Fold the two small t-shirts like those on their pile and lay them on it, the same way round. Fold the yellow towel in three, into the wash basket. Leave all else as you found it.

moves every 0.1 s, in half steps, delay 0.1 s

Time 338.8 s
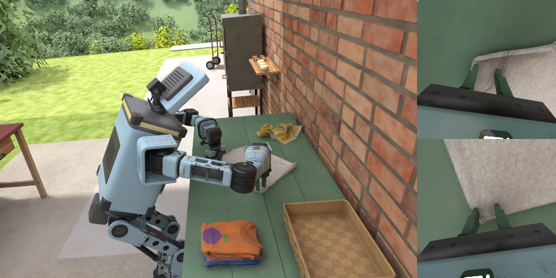C527 R541736562501600500578500563034e515669490 L488737615500600500578500563036e453683684

hold
R500510500499500502495 L503506503500500500496
hold
R502508501499500502497 L505508504500498500495
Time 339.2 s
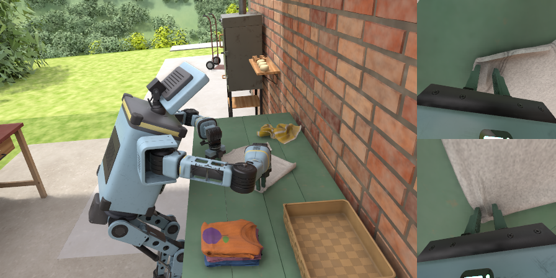C527 R541736562501600500578499563026e515669490 L488737615500600499578500563028e453683684

hold
R502510501499500502495 L503506503502500501496
L505506504
R502510501499500502497 L505508504501500498495
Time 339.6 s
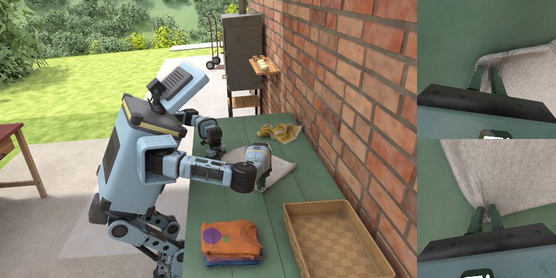C527 R542736563501600501578499563018e515670491 L488737615500600500578500563020e453683684

hold
R502508501499500502495 L502506505500500500496
R504508501 L504506506
R504510501500500500497 L504508506502500501497
